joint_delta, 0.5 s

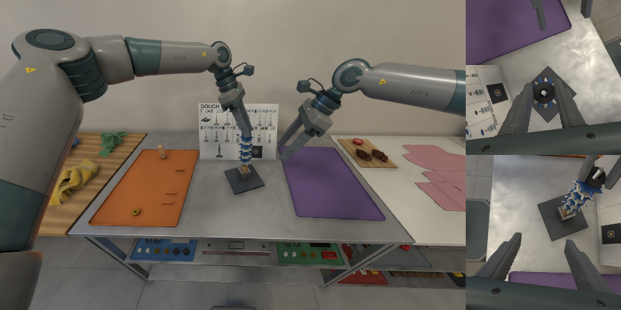R joints 111 49 -98 110 -65 69 -24, 571 -158 257, 6 42 -91, 99 -12 0, 74. L joints 113 15 -108 74 -45 70 -55, 659 -43 274, -11 -41 -91, -97 26 0, 35. Torso joints 703. Base. Head 1 40. Camera 142 1 588, 77 2 -64, 2 -100 0

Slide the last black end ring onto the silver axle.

L495501498505496493501495 B500500500 E501500
